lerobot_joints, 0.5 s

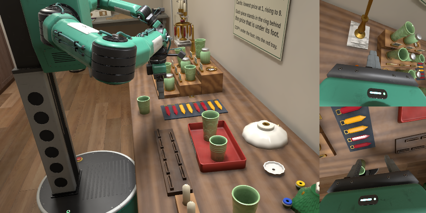R joints 81 64 -93 134 79 -85 73, 409 -261 886, 1 -1 -100, -4 -100 0, 72. L joints 97 83 -109 125 -122 39 -122, 560 357 944, 66 -25 -70, -9 -96 27, 0. Torso joints 601. Base. Camera 295 -1222 1313, 10 89 -46, 99 -14 -6
{"right_j1.pos": 81.4, "right_j2.pos": 64.0, "right_j3.pos": -92.9, "right_j4.pos": 133.8, "right_j5.pos": 79.2, "right_j6.pos": -85.0, "right_j7.pos": 72.5, "right_grip.pos": 65, "left_j1.pos": 96.6, "left_j2.pos": 82.5, "left_j3.pos": -108.9, "left_j4.pos": 125.4, "left_j5.pos": -121.9, "left_j6.pos": 39.1, "left_j7.pos": -121.7, "left_grip.pos": 0, "t1.pos": 600.6, "forward.pos": 0.0, "left.pos": 0.0, "turn_left.pos": 0.0}

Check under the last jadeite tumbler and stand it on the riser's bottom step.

{"right_j1.pos": 77.3, "right_j2.pos": 51.4, "right_j3.pos": -95.8, "right_j4.pos": 141.1, "right_j5.pos": 72.4, "right_j6.pos": -86.3, "right_j7.pos": 91.6, "right_grip.pos": 65, "left_j1.pos": 96.5, "left_j2.pos": 82.5, "left_j3.pos": -109.0, "left_j4.pos": 125.4, "left_j5.pos": -122.3, "left_j6.pos": 39.0, "left_j7.pos": -121.5, "left_grip.pos": 1, "t1.pos": 601.9, "forward.pos": -0.1, "left.pos": -0.1, "turn_left.pos": 0.0}
